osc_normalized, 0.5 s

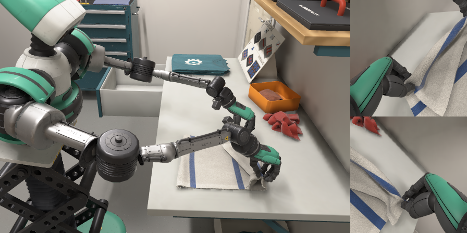R 738 -123 873, 11 4 -99, 96 26 11, 0, tips 18 33 124, 22 50 125, 3 47 126, -13 47 122, -28 49 109. L 720 112 860, 13 -3 -99, -96 26 -13, 0, tips 16 -39 125, 22 -53 126, 3 -49 127, -12 -47 122, -27 -49 109. Base. Camera 461 -874 1520, -1 86 -51, 100 2 2

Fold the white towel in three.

[0.026, -0.002, -0.187, 0.001, -0.016, 0.001, 1.00, 0.000, 0.000, 0.000, 0.000, 0.000, 0.000, 0.000, 0.000, 0.000, 0.000, 0.000, 0.000, 0.000, 0.000, 0.000, 0.023, 0.001, -0.104, 0.000, -0.010, 0.000, 1.00, 0.000, 0.000, 0.000, 0.000, 0.000, 0.000, 0.000, 0.000, 0.000, 0.000, 0.000, 0.000, 0.000, 0.000, 0.000, 0.000, 0.000, 0.000]
